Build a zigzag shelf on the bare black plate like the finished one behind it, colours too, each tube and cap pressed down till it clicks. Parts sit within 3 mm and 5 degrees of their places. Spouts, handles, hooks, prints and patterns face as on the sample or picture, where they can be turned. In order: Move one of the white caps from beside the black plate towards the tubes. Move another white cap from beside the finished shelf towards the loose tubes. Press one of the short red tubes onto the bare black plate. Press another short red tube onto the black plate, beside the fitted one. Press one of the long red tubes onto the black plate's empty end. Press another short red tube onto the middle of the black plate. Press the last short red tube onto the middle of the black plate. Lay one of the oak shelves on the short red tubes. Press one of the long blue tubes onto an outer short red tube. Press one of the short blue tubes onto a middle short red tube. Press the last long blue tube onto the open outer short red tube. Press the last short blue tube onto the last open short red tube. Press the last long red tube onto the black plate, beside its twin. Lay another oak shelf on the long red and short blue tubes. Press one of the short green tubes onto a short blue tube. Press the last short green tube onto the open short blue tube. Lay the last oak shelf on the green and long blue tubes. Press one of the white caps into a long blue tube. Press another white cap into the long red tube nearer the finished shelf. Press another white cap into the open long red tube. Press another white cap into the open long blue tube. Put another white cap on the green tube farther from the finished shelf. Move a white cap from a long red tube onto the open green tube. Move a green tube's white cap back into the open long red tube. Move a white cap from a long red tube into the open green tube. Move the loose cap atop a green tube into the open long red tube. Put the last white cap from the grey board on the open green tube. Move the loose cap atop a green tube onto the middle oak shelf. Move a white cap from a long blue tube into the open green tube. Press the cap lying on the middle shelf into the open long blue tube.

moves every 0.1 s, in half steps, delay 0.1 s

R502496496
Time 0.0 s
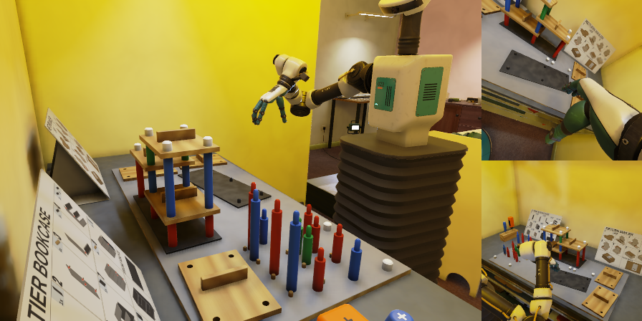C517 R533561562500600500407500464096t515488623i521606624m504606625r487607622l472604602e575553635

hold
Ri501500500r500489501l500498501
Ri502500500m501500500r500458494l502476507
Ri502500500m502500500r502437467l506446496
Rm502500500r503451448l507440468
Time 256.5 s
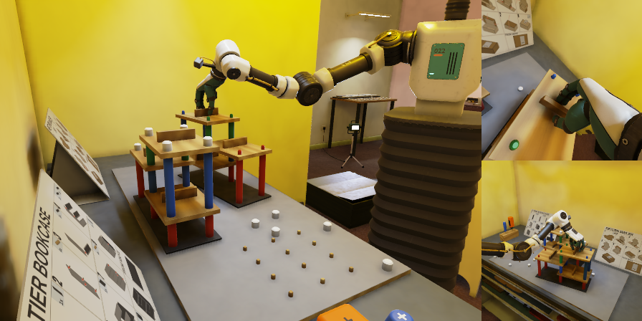C517 R472548541499600503435497576030t515524624i524569625m506569625r490541562l478540557e562528545

Rr500500502
Rr500500502l501500502
R504492502r500500502
R504484502
R505474503
R506460501
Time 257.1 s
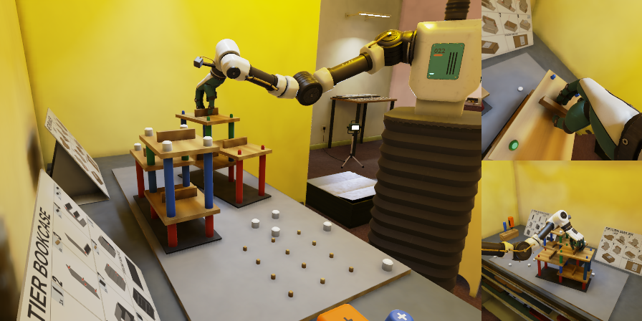C517 R472548541499600503435497576030t515524624i524569625m506569625r490541566l479540559e562527545

R507448495l500499500
R510440481500496500500
R517446464498492499500
R524466441498488499500
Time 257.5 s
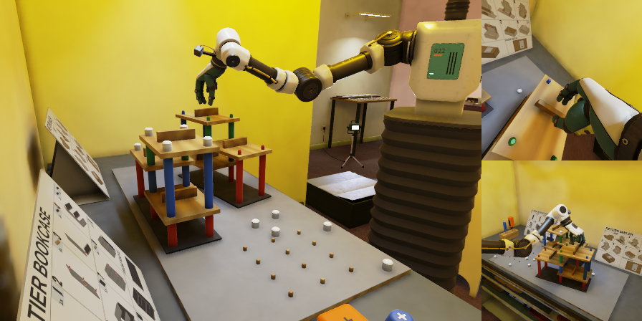C517 R472538540499600502434498575030t515524624i524569625m506569625r490541566l478539560e560523542

R530492421499486497500
R533516411499484497500
R537530409498482499500
R538540411500482500500
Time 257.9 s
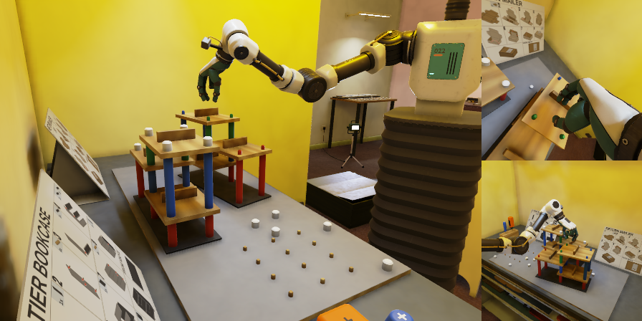C517 R478536524500600501427499568030t515524624i524569625m506569625r490541566l478539559e563525533

R536542415500482500500
R536548415498482499500
R536550415498482499500
R536552415498482499500
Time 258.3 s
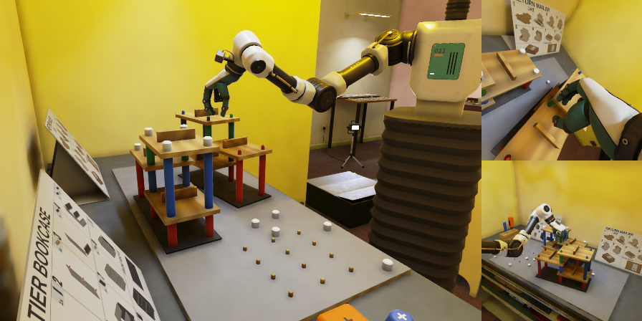C517 R485546506500600501418500558030t515524624i524569625m506569625r490541566l478539559e570532525

R536552418499480502500
R537554420499480502500
R538556423498482499500
R541556422498482499500
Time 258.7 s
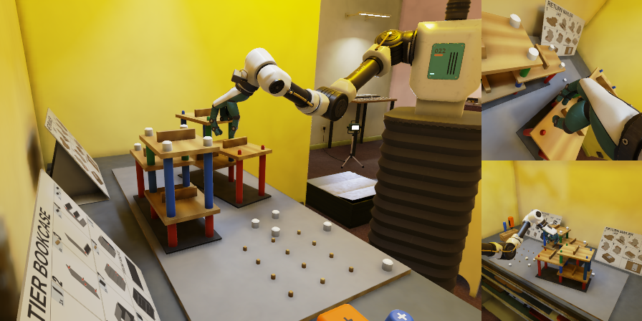C517 R492558488500600501411500546030t515524624i524569625m506569625r490541566l478539559e578538518

R543558423499482502500
R545558427499482502500
R546558429500482500500
R550560431500482500500
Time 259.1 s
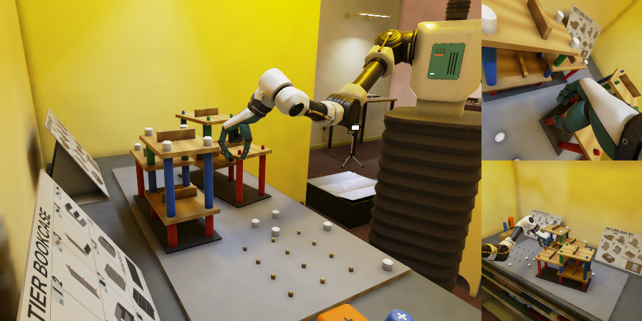C517 R501571471500600500406500534030t515524624i524569625m506569625r490541566l478539559e586543511

R553562433500482500500
R554560436500482500500
R556560437500482500500
R557562439497480501500
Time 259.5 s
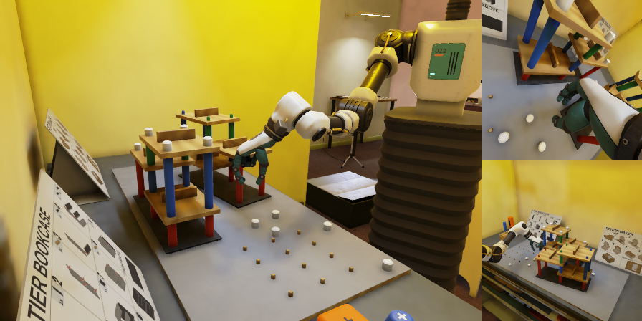C517 R511585457500600501402500521030t515524624i524569625m506569625r490541566l478539559e595545506

R556560441497480501500
R550552447498484499500
R544542455498486499500
R532528469499490502500
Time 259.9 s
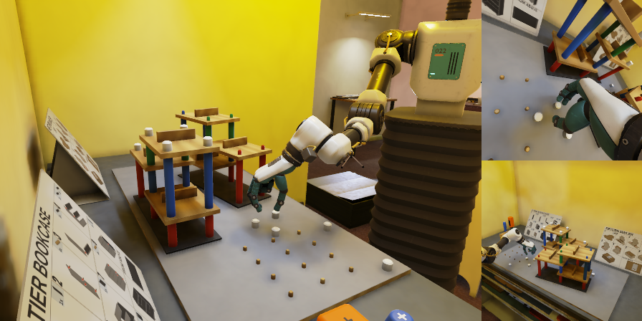C517 R523598444501600500400501507030t515524624i524569625m506569625r490541566l478539559e602547501

R523516483499494502500
hold
R504498500
R502496501
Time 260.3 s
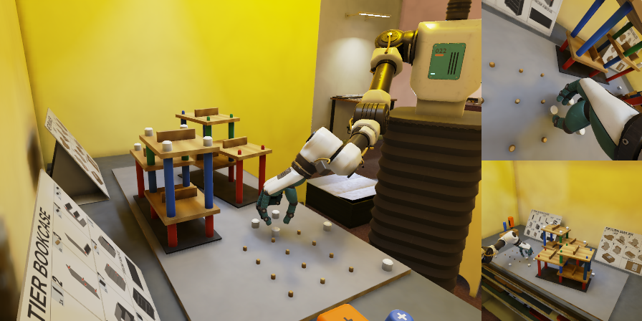C517 R527603439500600500400500502030t515524624i524569625m506569625r490541566l478539559e605547500

hold
R502496501
R502504501
R500512500
R500518500
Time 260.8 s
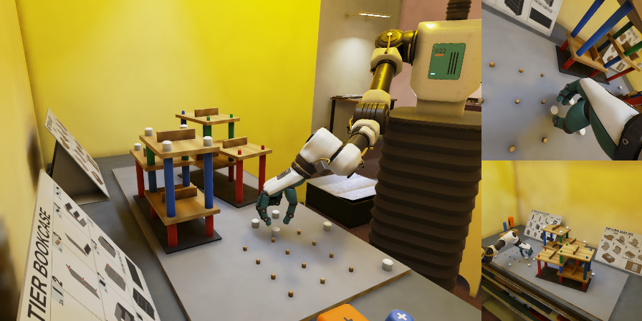C517 R527604439500600500400500502030t515524624i524569625m506569625r490541566l478539559e605547500

R500520500t500504500i500496500m500495500
R502520501
R503514499i500495500m500495500
R504504500t500503500i500495500m500495500
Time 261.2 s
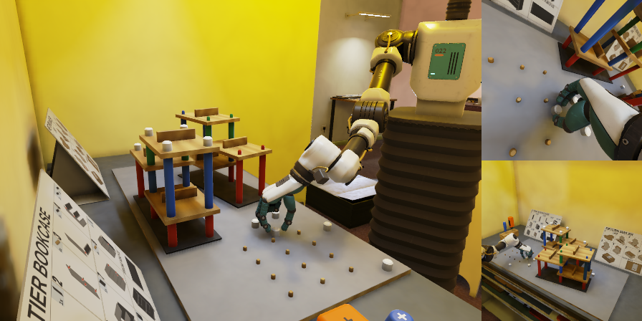C517 R527609439500600500400500502024t515527624i524566625m506566625r490541566l478539559e604545499

Rt500503500i500495500m500495500
Rt500503500i500495500m500495500
Rt500499500i500495500m500499500
Ri500495500
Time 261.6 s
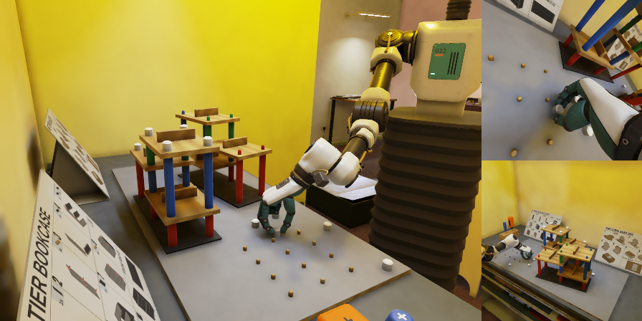C517 R527610439500600500400500502016t515529624i524561625m506561626r490541566l478539559e603545499

Rt500506499i499498499m500497499
Rt502516496i498496498m500492497r500500498l501501498
Rt502516496r500500497
R502496501t502517495i499493497m499492496r500500497l501501497
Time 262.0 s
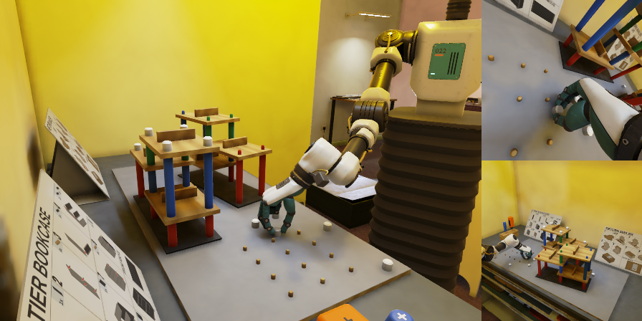C517 R527610439500600500400500502014t515530624i524559625m506559625r490541565l479539559e604545499

Rt501517495i499491497r500500497
Rm499491496r500500497l501500498
Rt501518494r500500497l500500498
Rr500500497l500500498
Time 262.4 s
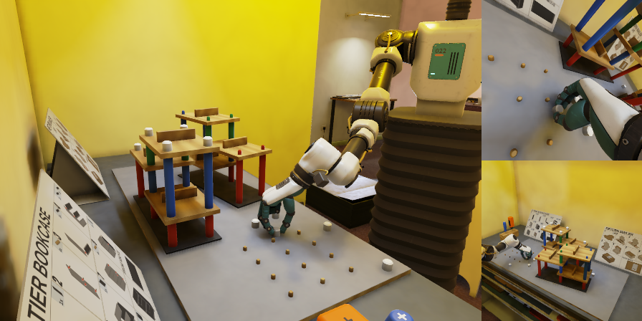C517 R527610439500600500400500502013t515531624i524559625m506559625r490541562l479540556e603545499

Rt502519494l500500498
R502496501i498491497m500491496r500501497l500501498
Ri498490496l500501498
Rt502520493l500501498
